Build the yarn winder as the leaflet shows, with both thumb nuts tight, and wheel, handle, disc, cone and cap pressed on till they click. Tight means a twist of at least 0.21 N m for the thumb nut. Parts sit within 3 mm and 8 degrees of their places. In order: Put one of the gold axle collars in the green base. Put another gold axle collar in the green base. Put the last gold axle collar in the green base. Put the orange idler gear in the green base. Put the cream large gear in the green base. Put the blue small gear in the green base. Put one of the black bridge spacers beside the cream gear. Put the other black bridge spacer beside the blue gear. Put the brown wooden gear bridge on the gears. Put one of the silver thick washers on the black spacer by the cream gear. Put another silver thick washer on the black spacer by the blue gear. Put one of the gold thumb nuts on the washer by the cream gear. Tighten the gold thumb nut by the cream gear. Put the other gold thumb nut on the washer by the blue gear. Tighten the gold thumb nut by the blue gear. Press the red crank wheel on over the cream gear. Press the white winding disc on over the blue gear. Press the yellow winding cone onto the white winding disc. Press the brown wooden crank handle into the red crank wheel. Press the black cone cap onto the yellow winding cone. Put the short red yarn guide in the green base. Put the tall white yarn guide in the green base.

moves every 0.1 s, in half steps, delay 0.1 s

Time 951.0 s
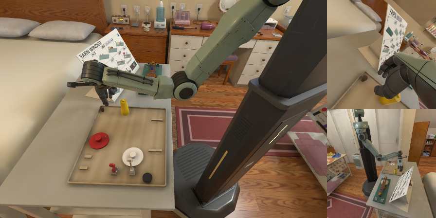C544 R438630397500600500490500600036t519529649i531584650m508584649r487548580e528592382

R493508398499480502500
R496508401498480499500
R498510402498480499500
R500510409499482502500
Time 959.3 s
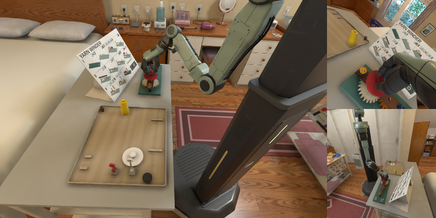C544 R490627462499600499401498485014t519539648i532572650m508573649r487552568e567605408

hold
R498504499502500501500t505524492i496484494
R498510499
R500510500
R500508500
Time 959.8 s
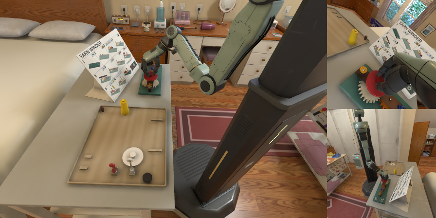C544 R490628462498600500401498485015t519539649i531573650m508573649r487552568e567605408

R500508500
R500510500
R500510500
R500508500
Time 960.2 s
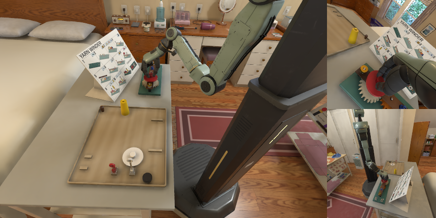C544 R490631462498600500401498485015t519539649i530573650m508573649r487552568e568605407

R500508500
R500508500
R500506500
hold
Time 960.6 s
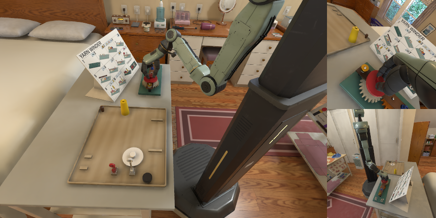C544 R490632462498600500401498485015t519539649i530573650m508573649r487552568e568605407

hold
R500508500
R501514498
R501518498
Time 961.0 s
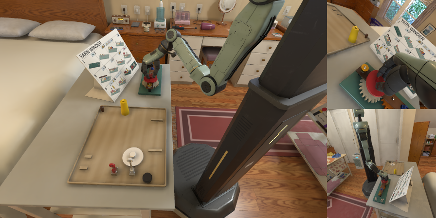C544 R490632462498600500401498485015t519539649i530573650m508573649r487552568e568605407

R501524498
R500528500t503526491i498487495
R500528500
R501530498
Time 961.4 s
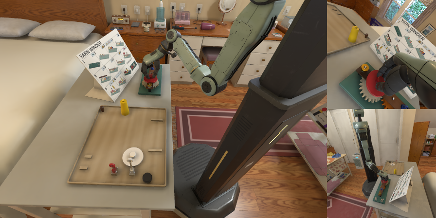C544 R490633462498600500401498485015t519539649i530573650m508573649r487552568e568605407

R501528498
R500522500
R500514500
R501508498
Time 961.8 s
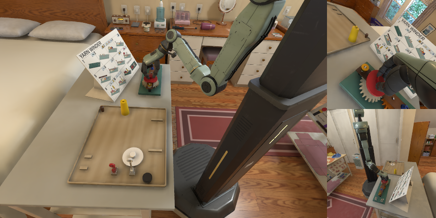C544 R490633462498600500401498485015t519539649i531573650m508573649r487552568e568605407

R501502498
R501500498
hold
hold
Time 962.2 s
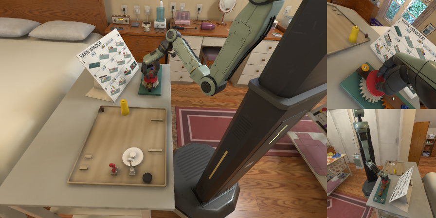C544 R490633462498600500401498485015t519539649i531573650m508573649r487552568e568605407

R500502500t502513496i499493498m500495498
Rt501500500i500499500m500499500
Rt500499500i500501500m500501500
hold
Rt500500499i500501500m500501500
Rt500499500i500501500m500501500
Rt500495500i500505500m500505500r500500501
Rt500491500i499509499m500510500r500498505
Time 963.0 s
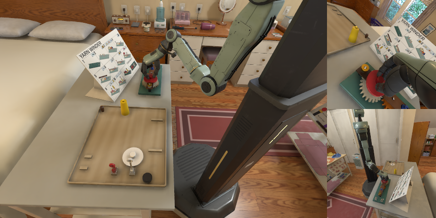C544 R490633462498600500401498485019t519537648i531575650m508575650r487552568e568605406

Rt501489500m500510500r500499506
Rt501490500i500505500m500505500r500499506
Rr500499506
Rt501497500i501500500m500499500r500498505
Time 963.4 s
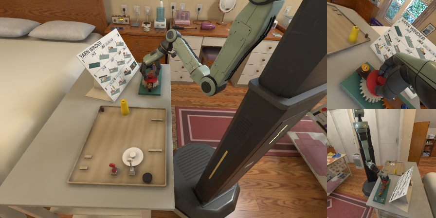C544 R490633462498600500401498485039t519527648i530584650m508585650r487551574e568605406

R500490500i500499500r500498504
R500472500t500506500i500498500m500499500
R499460494t501515498i499494499m500495499r500500498
R498458483t501524495i499490498m500491497r500500496
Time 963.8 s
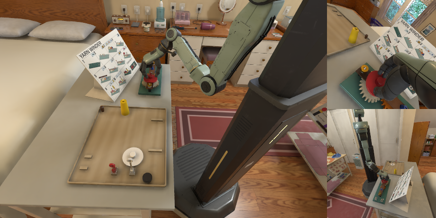C544 R490630462498600500401498485040t520525648i531583650m508584649r487548579e568605407

R495464462500504500500t500499500i500501500m500500501r500500501
R494476438500506500500t499492502
R494486417498508499500
R491492404498510499500
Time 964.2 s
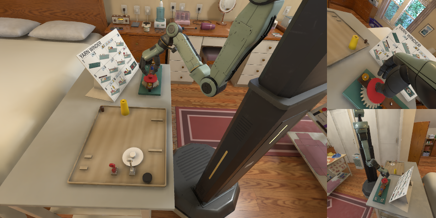C544 R489622453498600500401498488028t520534647i530581649m508581650r487548579e569606404

R489498397500510500500
R490502393500510500500
R490506396499510502500
R491508401499510502500
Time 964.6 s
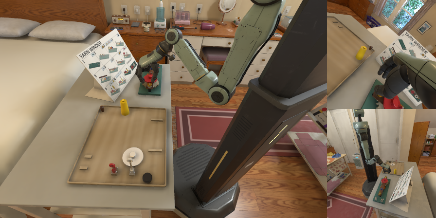C544 R487622431499600501400499496034t519530649i531583650m508583650r487548580e577607392

R491508407497508500500
R491510410497508500500
R492510413499508502500
R492510416499508502500
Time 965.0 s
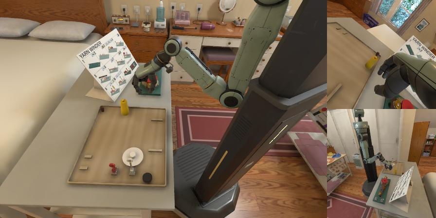C544 R485623410500600500400500503034t519530649i531583650m508583650r487548580e587607388

R492510416499508502500
R492512416497508500500
R491512417498508499500
R491512417498508499500
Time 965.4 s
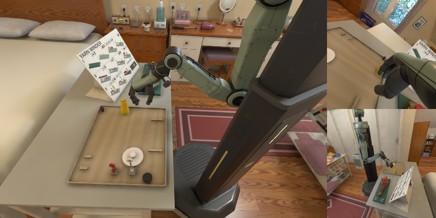C544 R483626391499600501401499510034t519530649i531583650m508583650r487548580e592606391

R493514414497508500500
R493514411499508502500
R491516407500508500500
R489516400498508499500
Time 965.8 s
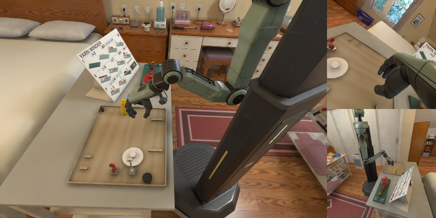C544 R482629372499600501401499517034t519530649i531583650m508583650r487548580e588607393

R489516397497510500500
R490518399497510500500
R491516410498508499500
R492512421498506499500
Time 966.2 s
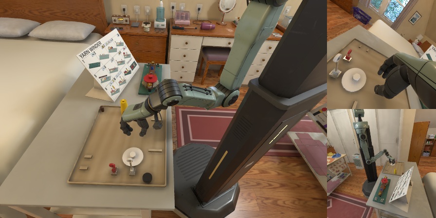C544 R479633349499600501403499525034t519530649i531583650m508583650r487548580e577607389

R494510438498506499500
R494508456
R498506475498502499500
hold
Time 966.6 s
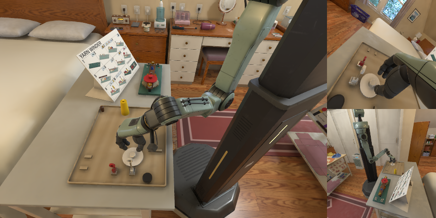C544 R478635335500600501404500529034t519530649i531583650m508583650r487548580e570606383

hold
hold
R499512502
R499526502
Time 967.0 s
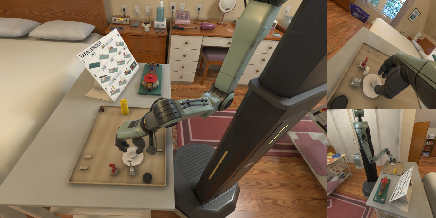C544 R478635334500600500404500530034t519530649i531583650m508583650r487548580e569606382

R500536500
R500540500
R502534501
R502524501499500502500
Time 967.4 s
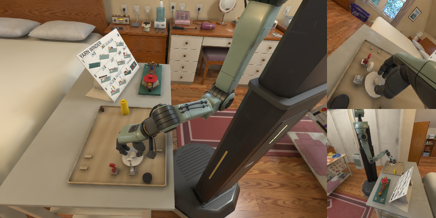C544 R478643334501600500404500529034t519530649i531583650m508583650r487548580e571606383

R500512500
hold
hold
Rt500502500i500499500m500497499
Rt500506500i500496500m500494499
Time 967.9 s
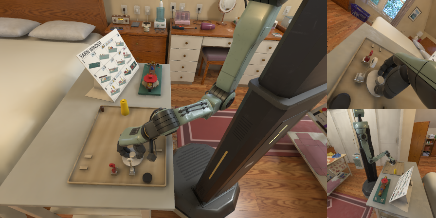C544 R478646334500600500404500529034t519530649i531583650m508583650r487548580e572606384

hold
Rt500505500i500496500m500496500
Rt500504500i500496500m500496500
Rt500504500i500496500m500496500
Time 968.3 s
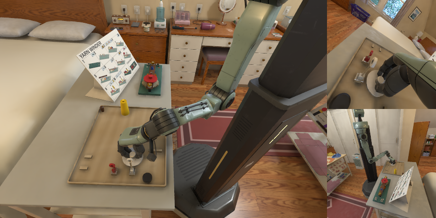C544 R478646334500600500404500529023t520536649i531578650m508577649r487548580e572606384

Rt500499500i500496500m500496500
Ri500498500m500501500
Rt501510497i499497499m500497498r500500499
Rt502521494i499494498m500493497r500500496
Rt502524492i499492497m500490496
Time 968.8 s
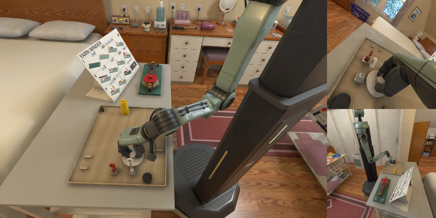C544 R478646334500600500404500529020t520536649i531575650m508575649r487548579e572606384

R500492500t501517495i499493498m500492497r500500496
R500486500r500500497
R500478500i499492498r500500497
R500472500r500500497
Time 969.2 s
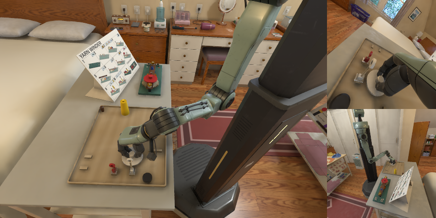C544 R478644334500600500404500529017t520539648i531576650m508575649r487549574e572606384

R500470500t501517495i499491497m499491497r500501497
R500474500t502519494i498490497m499490496r500501497
R500484500t502522492i498489496m499489495r500501497
Rt502523492m500489495r500501497
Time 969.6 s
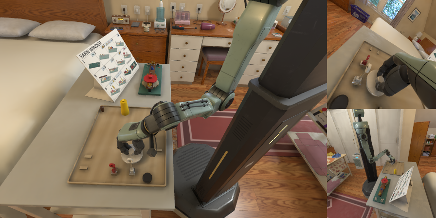C544 R478639334500600500404500529017t520539648i531575650m508574649r487549571e571606383

hold
Rr500502499
R500500503
R502496517500502500500
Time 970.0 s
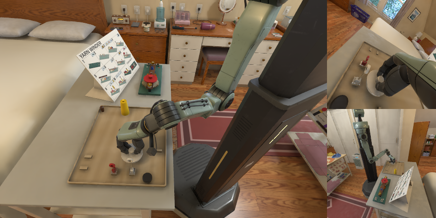C544 R478638334500600500404500529016t520539648i531575649m508574649r487551568e570606383

R503494537500504500500
R504490558500504500500
R506486575500506500500
R507484589502508501500
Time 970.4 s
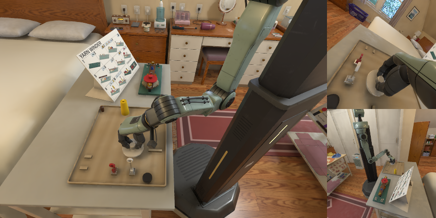C544 R478637342500600500405500531016t520539648i531575649m508574649r487552568e573607386

R508484600502510501500
R508484603500510500500
R510484604503510500500
R510484604503510500500
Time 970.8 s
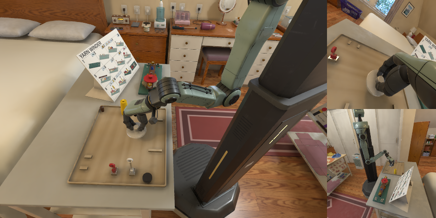C544 R480633363500600499407500538016t520539648i531575649m508574649r487552568e582607392

R509484606502512501500
R507484604502512501500
R509484606503510500500
R509486606503510500500
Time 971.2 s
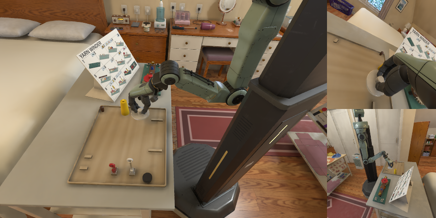C544 R482630386500600499411500545016t520539648i531575649m508574649r487552568e589607393

R508486603503510500500
R509486606503510500500
R509486606503510500500
R507486604502510501500
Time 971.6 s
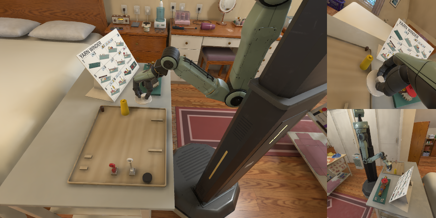C544 R484626410500600499414500551016t520539648i531575649m508574649r487552568e589606390

R507486604502510501500
R507488607503512500500
R509490606503512500500
R509490606503510500500
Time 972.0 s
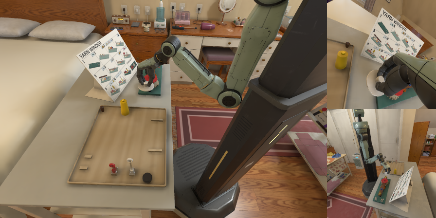C544 R486624433499600499418500558016t520539648i531575649m508574649r487552568e583607389

R507490607503510500500
R506492606503510500500
R507492604503510500500
R509494606503510500500
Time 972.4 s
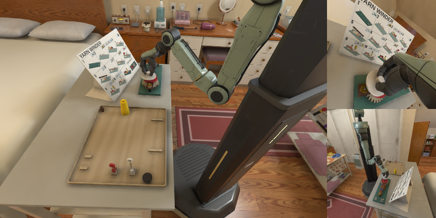C544 R488622457499600500423500564016t520539648i531575649m508574649r487552568e574607395

R509498606503510500500
R507502604503512500500
R507506599503510500500
R507512583503508500500
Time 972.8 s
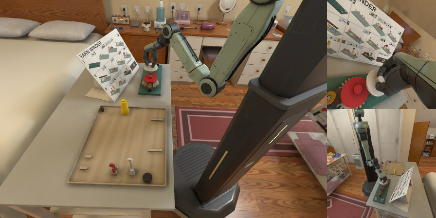C544 R490621480499600500428499570016t520539648i531575649m508574649r487552568e566605406

R505518566503508500500
R502524541
R500526518502502501500
R499518504
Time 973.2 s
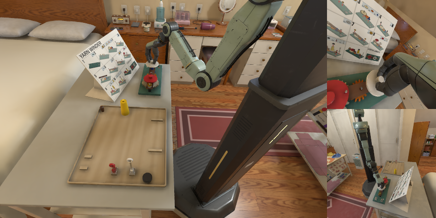C544 R491625495500600501432499573016t520539648i531575649m508574649r487552568e563603413

hold
hold
hold
hold
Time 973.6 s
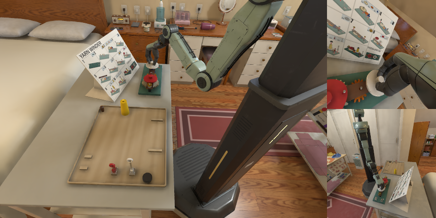C544 R491628496499600501432499573016t520539648i531575649m508574649r487552568e563603413

R497504500
R497510500
R500510500
R500508500
R500508500
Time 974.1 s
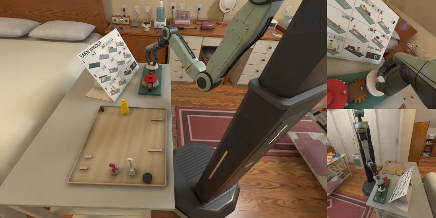C544 R491629496499600501432499573016t520539648i531575649m508574649r487552568e564603412

R500510500
R500510500
R500510500
R500510500
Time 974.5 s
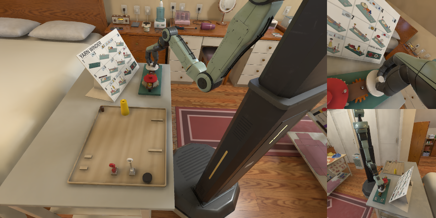C544 R491631496499600501432499573016t520539648i531575649m508574649r487552568e564604412

R500508500
hold
R500506500
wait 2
R500510500t503523492i498489496
R500516500
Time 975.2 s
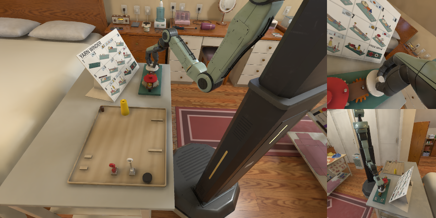C544 R491633496499600501432498573016t520539648i531575649m508574649r487552568e564604411

R500520500
R500524500
R500528500
R500532500
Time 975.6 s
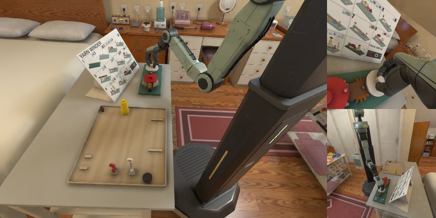C544 R491633496499600502432498573016t520539648i531574649m508574649r487552568e564604411

hold
R500530500
R500524500
R500516500
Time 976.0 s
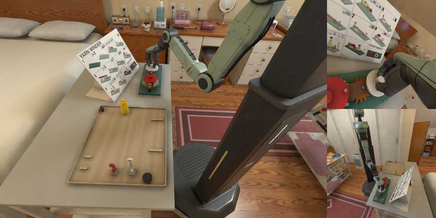C544 R491633496499600501432498573016t520539648i531574649m508574649r487552568e564604411

R500510500
R500504500
R500502500
hold
hold
